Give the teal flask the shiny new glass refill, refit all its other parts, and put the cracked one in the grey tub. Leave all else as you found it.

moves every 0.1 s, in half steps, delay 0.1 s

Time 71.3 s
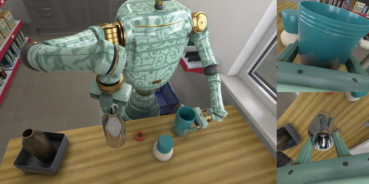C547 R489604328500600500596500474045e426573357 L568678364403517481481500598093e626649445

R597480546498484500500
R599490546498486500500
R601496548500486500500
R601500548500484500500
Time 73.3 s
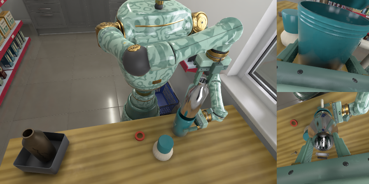C547 R573604366500600500599500514045e506567349 L568678364403517481481500598093e626648445

R498506502
R498518502
R498528502
R498534500
R498542500
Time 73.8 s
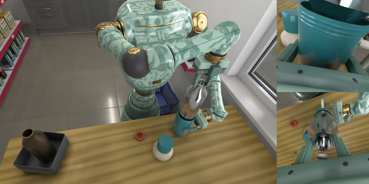C547 R573609366500600500599500514045e505571347 L568678364403517481481500598093e626648445

R498554502
R498566502
R498576502e499558494
R498580502
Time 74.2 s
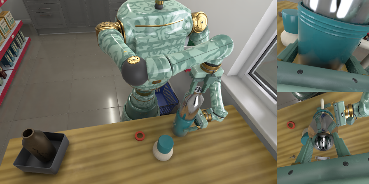C547 R573622366501600500599500514045e504581346 L568678364403517481481500598093e626648445

R500580502
R500576502
R498570502
R498552500
